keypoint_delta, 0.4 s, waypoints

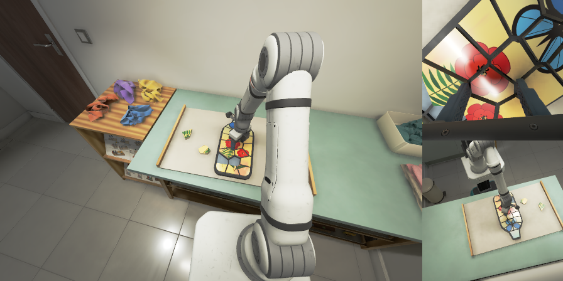R 139 694 525, 0 100 1, 73 -1 68, 64. Base. Camera 739, 0 79 62, 100 0 0

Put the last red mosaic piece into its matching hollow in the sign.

R500493499493501494507501507 B500500500
